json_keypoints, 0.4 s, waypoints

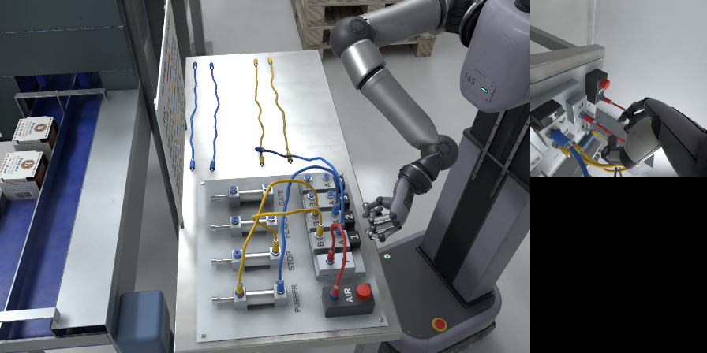R 475 132 133, 77 -39 -50, 43 90 -4, 13, tips 14 21 91, 14 58 91, 5 37 62, -8 34 55. Base. Camera 892 588 893, -29 -62 -73, -91 42 -1
{"arm": {"points": [382.4, 178.9, 193.2, 467.9, 117.3, 133.4, 482.2, 147.5, 132.1], "thumb": [13.9, 21.3, 90.6], "index": [14.1, 58.2, 91.3], "middle": [5.3, 36.5, 62.4], "ring": [-8.2, 33.8, 55.1]}, "base": [0.0, 0.0, 0.000]}

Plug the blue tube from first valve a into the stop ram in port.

{"arm": {"points": [401.9, 76.7, 287.2, 462.3, 16.6, 201.1, 482.3, 43.7, 202.8], "thumb": [14.0, 21.2, 90.7], "index": [14.2, 58.8, 91.1], "middle": [5.3, 36.4, 61.8], "ring": [-8.2, 33.6, 54.8]}}
